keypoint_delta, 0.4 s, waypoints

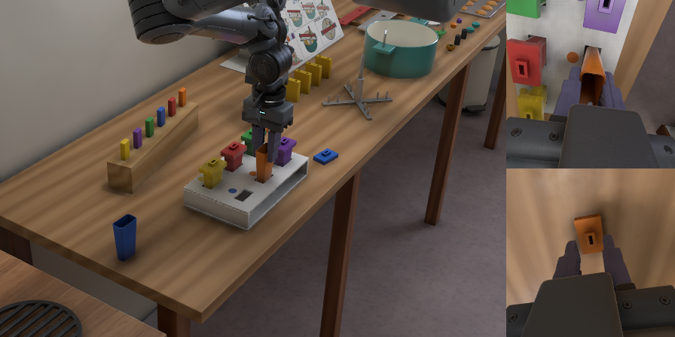R 67 920 1743, 0 100 0, -91 0 42, 30. L 60 857 1430, 0 100 0, 85 0 -53, 25. Base. Camera 969, 2 53 85, 100 -4 0

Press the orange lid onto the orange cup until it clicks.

R500526500500499499499499499 L500530500496499502503499497 B500500500
